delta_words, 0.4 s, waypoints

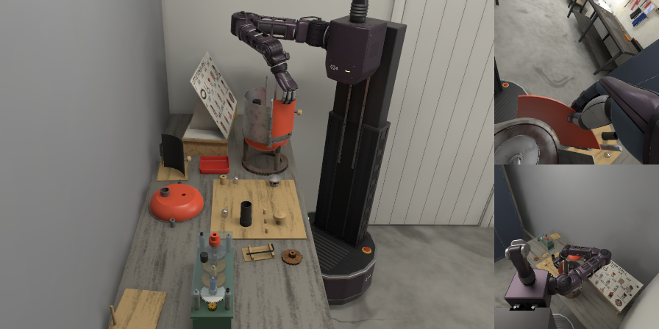R 175 649 1530, -2 99 15, 67 13 -74, 0, tips 12 34 104, 17 45 105, 4 44 105, -11 40 100, -24 42 92. Base. Camera 983, 1 52 85, 100 -3 0

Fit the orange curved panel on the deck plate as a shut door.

R left 1 down 22 away 1 ccw 1 open 1t501528485i499482490m500495497r501496498l500500500 B500500500
